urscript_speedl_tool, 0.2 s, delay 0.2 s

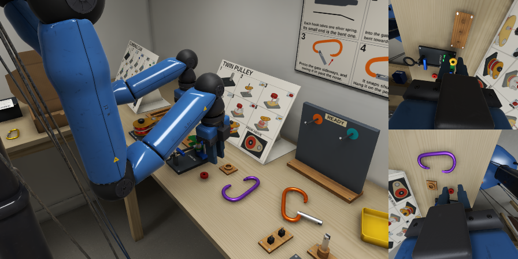R 43 505 727, 8 99 7, -66 11 -75, 23. L -38 521 1002, 0 100 0, 83 0 56, 19. Base. Camera 652, -2 49 87, 100 4 0

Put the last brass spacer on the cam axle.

speedl(in_tool([0.000, 0.000, 0.000, 0.00, 0.00, 0.00]), a=5) # right
rq_move(192) # right
speedl(in_tool([-0.105, -0.023, 0.003, 0.00, 0.00, 0.00]), a=5) # left
rq_move(227) # left
set_base([0.000, 0.000, 0.00])
